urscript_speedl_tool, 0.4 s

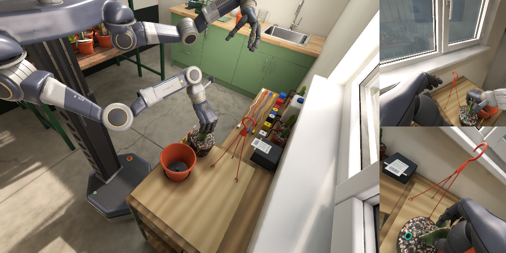R 121 565 519, -1 100 0, 68 0 -74, 18, tips 16 23 125, 22 58 126, 4 55 126, -12 48 122, -27 49 110. L 223 273 736, -45 78 -45, -61 10 79, 96, tips 15 12 123, 21 -106 124, 4 -106 125, -13 -107 122, -28 -104 102. Base. Camera 769, 6 73 68, 100 -9 0

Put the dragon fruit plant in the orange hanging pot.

speedl(in_tool([-0.001, 0.014, -0.079, -0.01, 0.00, -0.62]), a=5) # right
rq_move(247) # right
set_thumb([0.000, 0.003, -0.001]) # right
set_index([0.000, 0.000, 0.000]) # right
set_middle([0.001, -0.002, -0.001]) # right
set_ring([0.000, 0.000, 0.000]) # right
set_little([0.000, 0.000, 0.000]) # right
speedl(in_tool([0.001, 0.000, 0.000, 0.00, 0.00, 0.00]), a=5) # left
rq_move(0) # left
set_thumb([0.000, 0.000, 0.000]) # left
set_index([0.000, 0.000, 0.000]) # left
set_middle([0.000, 0.000, 0.000]) # left
set_ring([0.000, 0.000, 0.000]) # left
set_little([0.000, 0.000, 0.000]) # left
set_base([0.000, 0.000, 0.000])
